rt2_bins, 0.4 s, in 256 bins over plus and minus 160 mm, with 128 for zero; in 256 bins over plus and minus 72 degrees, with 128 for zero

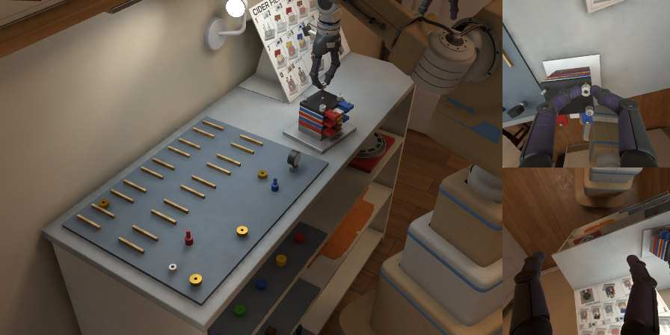R 387 -134 267, 0 0 -100, 0 100 0, 126, tips 0 -74 146, 0 74 147. L 463 177 136, 0 0 -100, 17 -99 0, 10, tips 0 13 146, 0 -14 146. Base. Camera -536 1043 871, 66 -42 -62, -54 -84 0

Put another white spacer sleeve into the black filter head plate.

0 128 128 128 128 128 128 0 128 128 128 128 128 128 128 128 117 128 128 128 255 128 130 128 128 125 129 128 128 128
